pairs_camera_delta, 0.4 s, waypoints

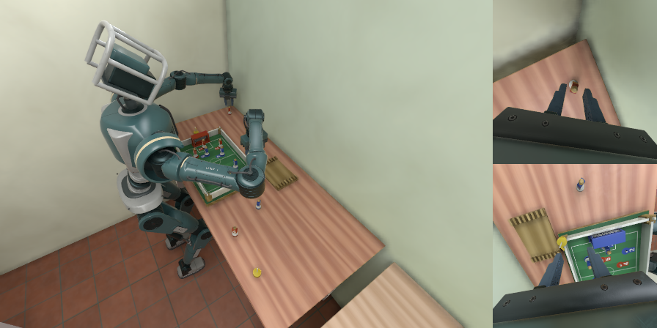R 32 -40 1040, -1 69 72, -86 36 -36, 46. L -119 -419 1579, 0 51 86, 100 8 -5, 32. Base. Camera 925, 1 -70 -72

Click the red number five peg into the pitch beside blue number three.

R: position x=+89 y=+62 z=-59 rotation rx=+0.1 ry=-17.9 rz=-18.7 | L: position x=+0 y=+0 z=+0 | base forward=+0 left=+0 turn_left=+0.0
